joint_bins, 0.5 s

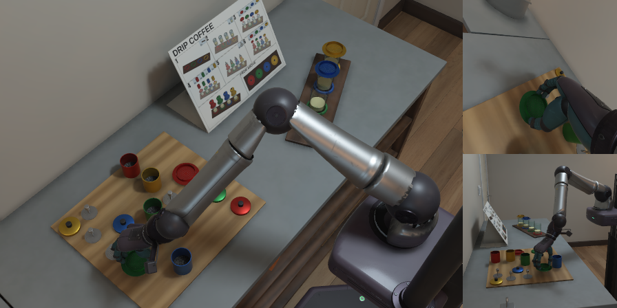R joints -17 67 40 81 -101 32 83, 543 423 922, 0 0 -100, 87 50 0, 54, tips 15 12 125, 24 80 126, 6 80 126, -10 41 57, -21 41 51. Torso joints 804. Base. Camera -35 720 2180, 39 -46 -80, -76 -65 0

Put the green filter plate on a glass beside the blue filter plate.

170 91 125 188 100 129 185 104 128 128 128 128 128 128 128 128 128 128 128 128 128 128 128 128 128 128 128
